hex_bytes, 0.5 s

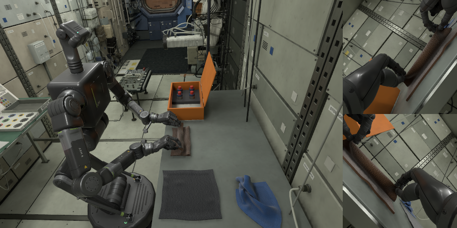R -18 748 813, 86 51 -6, 50 -82 27, 0, tips 17 42 122, 24 58 125, 6 56 125, -10 43 56, -22 42 51. L -11 746 1017, 86 50 -6, -44 80 41, 0, tips 15 -37 125, 25 -49 125, 8 -49 126, -10 -43 56, -22 -42 51. Base. Camera 797, -4 55 84, 100 7 0

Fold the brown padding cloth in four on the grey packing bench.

7CE8A0826800800800FFF8008008008008008008008008008008008008008008007C576A839800800800FFF800800800800800800800800800800800800800800800800800800
